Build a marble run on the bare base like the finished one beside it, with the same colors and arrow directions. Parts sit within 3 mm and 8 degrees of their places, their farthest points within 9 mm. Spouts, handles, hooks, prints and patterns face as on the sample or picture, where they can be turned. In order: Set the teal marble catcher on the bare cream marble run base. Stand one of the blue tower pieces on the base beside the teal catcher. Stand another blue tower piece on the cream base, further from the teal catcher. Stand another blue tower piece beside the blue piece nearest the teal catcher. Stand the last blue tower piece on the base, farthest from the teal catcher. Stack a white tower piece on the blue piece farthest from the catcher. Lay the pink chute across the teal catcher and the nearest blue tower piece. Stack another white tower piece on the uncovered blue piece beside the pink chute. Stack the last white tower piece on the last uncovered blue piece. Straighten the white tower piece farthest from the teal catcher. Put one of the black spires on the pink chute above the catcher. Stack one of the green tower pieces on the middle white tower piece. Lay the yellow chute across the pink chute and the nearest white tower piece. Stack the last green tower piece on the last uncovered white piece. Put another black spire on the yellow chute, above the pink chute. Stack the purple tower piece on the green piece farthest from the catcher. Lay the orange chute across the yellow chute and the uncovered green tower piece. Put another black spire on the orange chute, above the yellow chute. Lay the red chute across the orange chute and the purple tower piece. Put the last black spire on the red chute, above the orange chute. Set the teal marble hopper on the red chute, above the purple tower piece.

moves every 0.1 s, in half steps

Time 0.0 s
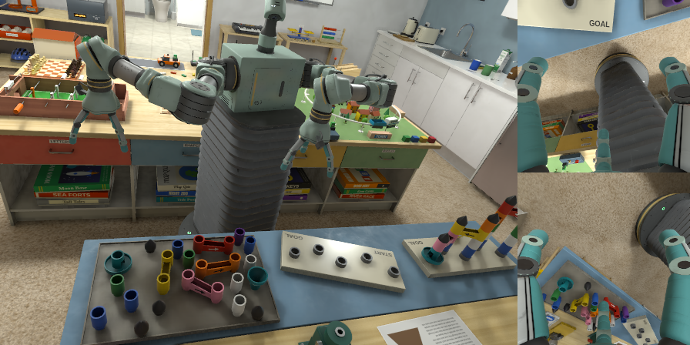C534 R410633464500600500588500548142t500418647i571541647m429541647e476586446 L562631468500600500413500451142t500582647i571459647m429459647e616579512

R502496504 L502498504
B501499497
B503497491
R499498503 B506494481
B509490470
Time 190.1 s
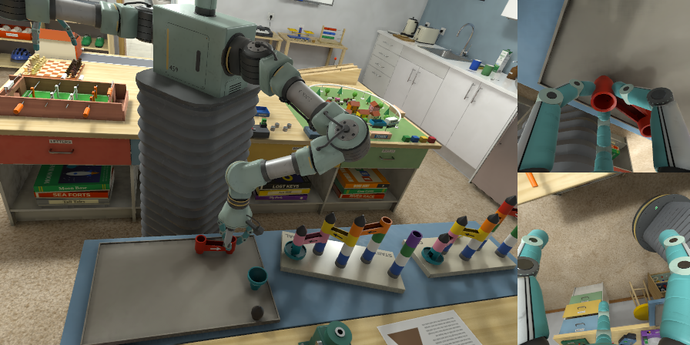C534 R324603567500600501586500449142t500418647i571541647m429541647e341557502 L514680423501600500477500403025t500520645i518490645m482490646e572582424

L588414507500464500500
L604398508500452500500
L612390507500440500500
L618388509500430500500e595458655
L618386509500422500500e584472660
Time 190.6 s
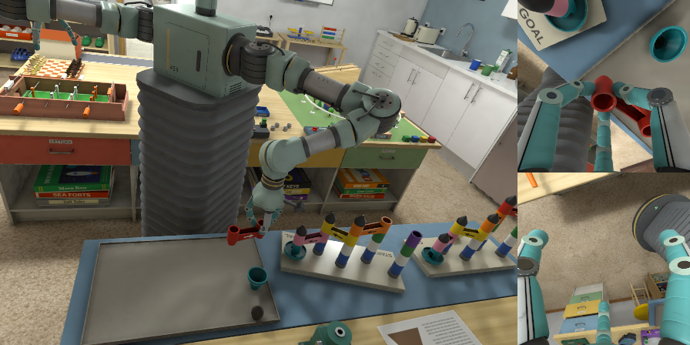C534 R324603567500600501586500449142t500418647i571541647m429541647e341557502 L535660424501600500513500401025t500520645i518490645m482490646e593571449

L618388509500416500500
L620392508500412500500
L622402509500406500500
L622412509500404500500
L620420508500402500500e512494595
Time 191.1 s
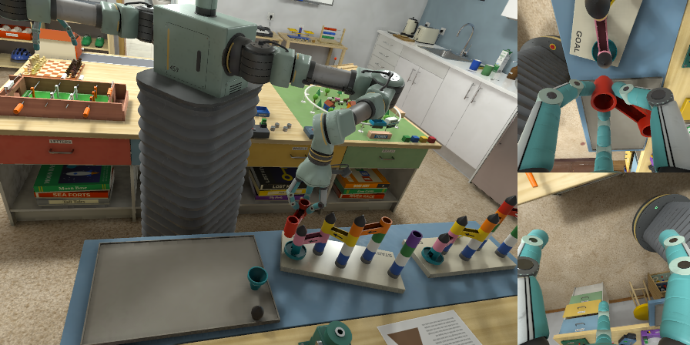C534 R324603567500600501586500449142t500418647i571541647m429541647e341557501 L558640426500600500566500425025t500520645i518490645m482490646e604567480

L620424508500402500500e506496578
L620426508500402500500e502492569
L622430509502402499500e501482556
L629450509502402499500e500490544
L634468511502404499500e499500533
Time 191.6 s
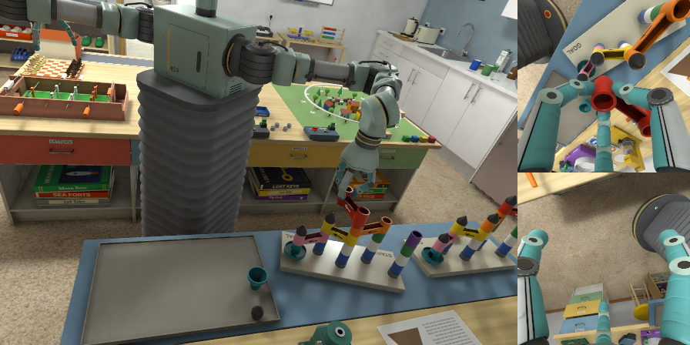C534 R324603567500600501586500449142t500418647i571541647m429541647e341558501 L586623428499600501600501495025t500520645i518490645m482490646e605565495

L640494510499406498500
L645516510499412498500
L633532509499428498500
L613538509499446498500
L585536508501466497500
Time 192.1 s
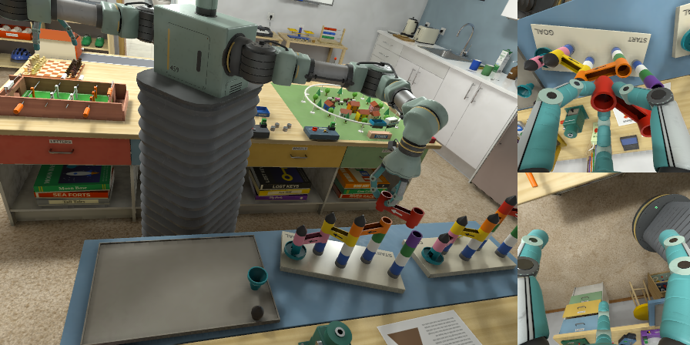C534 R324603567500600501586500449142t500418647i571541647m429541647e341558501 L615626429499600500585501552025t500520645i518490645m482490646e605568499

L560528506501478497500
L535516504
hold
hold
hold
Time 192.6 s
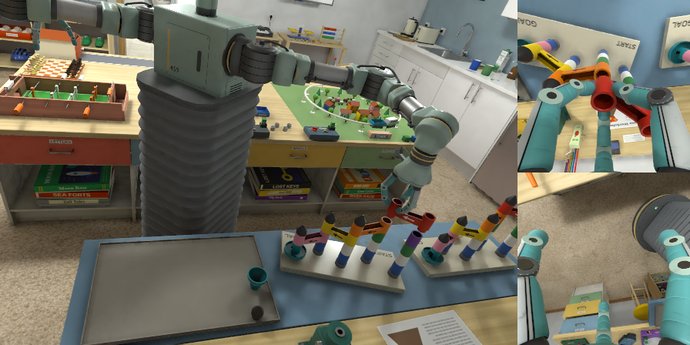C534 R324603567500600501586500449142t500418647i571541647m429541647e341558501 L623630430500600501580500560025t500520645i518490645m482490646e605569497

L497508503502500499500t500479489i473516482m528515482
L495516502502498499500t500477487i470517479m530517479
L496522502t500476486i470517478m531517478e500518491
L498520501t500476487
L499518503500500500500
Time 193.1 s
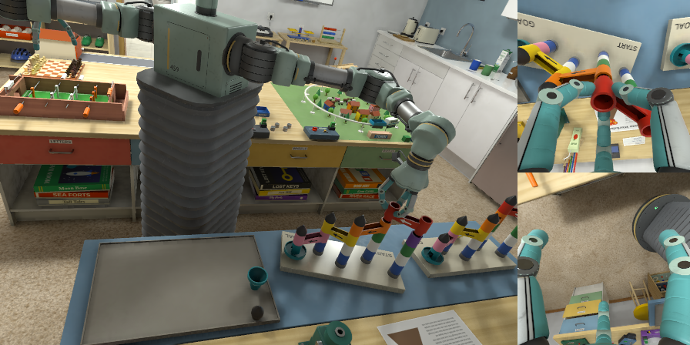C534 R324603567500600501586500449142t500418647i571541647m429541647e341557501 L622634430500600502579499561024t500520645i518490645m482490646e605571497

L499518503i470518478
L500524504
L501532502
L502540504
L503542503
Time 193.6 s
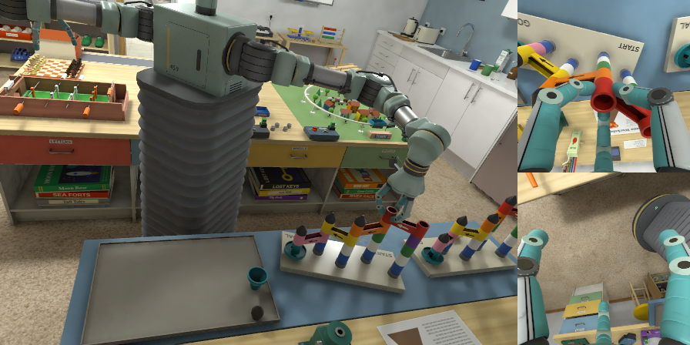C534 R324603567500600500586500449142t500418647i571541647m429541647e341557501 L622639430500600501579499561024t500520645i518490645m483490645e604574496

L504538505
hold
Li471516481
hold
hold
